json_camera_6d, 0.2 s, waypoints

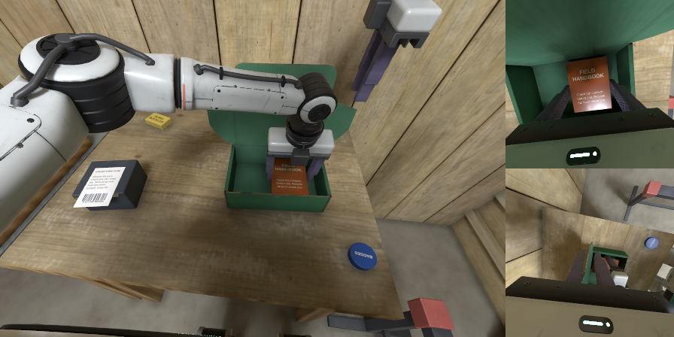R 228 -166 437, 1 55 84, -6 84 -55, 23. L 98 20 553, 1 51 86, 100 5 -3, 95. Base. Camera 479, 0 -65 -76
{"right": {"position": [0.228, -0.166, 0.437], "rotation": [0.998, 0.044, -0.044, -0.061, 0.836, -0.545], "gripper": 0.023}, "left": {"position": [0.098, 0.020, 0.553], "rotation": [0.057, -0.858, 0.510, 0.998, 0.047, -0.034], "gripper": 0.095}, "base": [0.000, 0.000, 0.000]}

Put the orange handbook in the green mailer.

{"right": {"position": [0.228, -0.167, 0.436], "rotation": [0.998, 0.044, -0.044, -0.061, 0.836, -0.545], "gripper": 0.023}, "left": {"position": [0.098, 0.035, 0.571], "rotation": [0.056, -0.858, 0.510, 0.998, 0.045, -0.035], "gripper": 0.092}, "base": [0.000, 0.000, 0.001]}
